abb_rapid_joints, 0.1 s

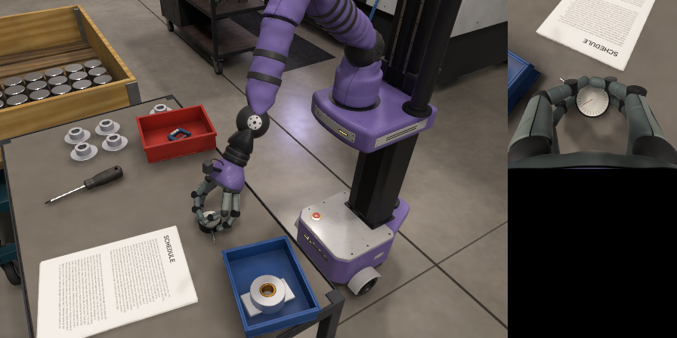R joints -8 45 14 102 -136 11 -140, 691 213 871, 63 21 -75, 32 -95 0, 0, tips 19 -11 141, 18 3 138, -18 33 146, -18 -33 146. Torso joints 523. Camera 908 806 1555, -38 -66 -65, -86 50 0
MoveAbsJ [-8.2,44.9,14.3,102.1,-136.5,10.7,-139.8], vmax, fine, tool0;
g_MoveTo 0.0;
Set_thumb [18.5,-11.5,140.6];
Set_index [18.4,3.4,137.8];
Set_middle [-18.4,32.9,146.3];
Set_ring [-18.4,-32.9,146.4];
Set_torso [523.1];

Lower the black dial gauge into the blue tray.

MoveAbsJ [-10.2,42.0,11.4,102.1,-134.8,7.2,-140.7], vmax, fine, tool0;
g_MoveTo 35.2;
Set_thumb [18.5,-25.7,146.8];
Set_index [18.4,25.8,146.5];
Set_middle [-18.4,23.0,146.3];
Set_ring [-18.4,-23.0,146.5];
